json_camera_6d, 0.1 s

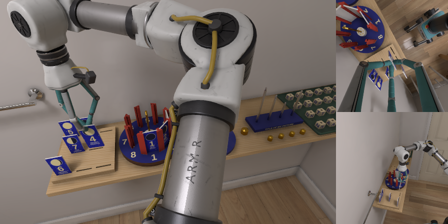R -238 40 581, 6 77 64, -76 45 -47, 0, tips 0 -6 197, 7 4 199, -5 1 198. Base. Camera 592, -7 -77 -64
{"arm": {"position": [-0.238, 0.040, 0.581], "rotation": [0.650, 0.452, -0.611, -0.757, 0.453, -0.470], "gripper": 0.000, "thumb": [0.000, -0.006, 0.197], "index": [0.007, 0.004, 0.199], "middle": [-0.005, 0.001, 0.198]}, "base": [0.000, 0.000, 0.000]}

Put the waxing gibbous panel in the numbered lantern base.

{"arm": {"position": [-0.238, 0.030, 0.574], "rotation": [0.650, 0.451, -0.612, -0.757, 0.454, -0.470], "gripper": 0.022, "thumb": [0.000, 0.010, 0.191], "index": [-0.018, -0.011, 0.186], "middle": [0.018, -0.010, 0.187]}, "base": [0.000, 0.000, 0.000]}
